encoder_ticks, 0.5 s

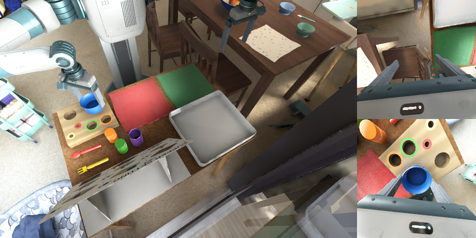R joints 90 63 -87 139 92 -92 120, 411 -292 72, 0 0 -100, -71 -71 0, 94. L joints 123 66 -107 110 106 -97 43, 512 417 209, 0 0 -100, 0 -100 0, 128. Torso joints 562. Base. Camera 1026 -227 750, -43 30 -85, 51 86 5
3074,2769,1056,3626,3096,1000,3418,94,3442,2804,826,3302,3256,939,2535,128,562,0,0,2048

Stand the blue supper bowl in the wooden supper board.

3054,2769,1047,3626,3069,1012,3418,86,3442,2804,826,3302,3256,939,2535,128,562,0,0,2048
